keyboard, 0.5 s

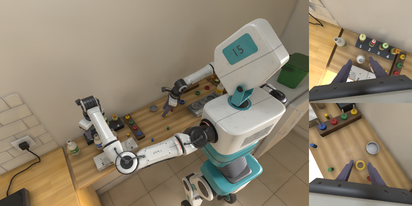R 27 910 816, -38 92 5, 13 0 99, 56. L -366 789 571, -22 97 12, 47 0 88, 68. Base. Camera 921, -3 71 70, 100 4 0

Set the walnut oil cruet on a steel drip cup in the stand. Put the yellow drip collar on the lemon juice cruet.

L> a4 f7 s2
